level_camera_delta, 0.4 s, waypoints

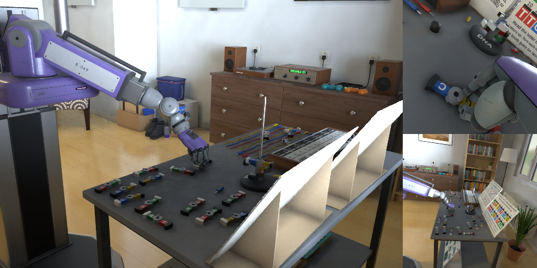R 6 507 1208, 6 99 9, 83 -1 -56, 8, tips 15 37 121, 24 60 122, 6 60 122, -8 29 68, -16 30 59. Base. Camera 525, 1 31 95, 100 -3 0

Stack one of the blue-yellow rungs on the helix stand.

R512450493500507500492t502515494i499492497m499491496r500500495l500501498 B500500500
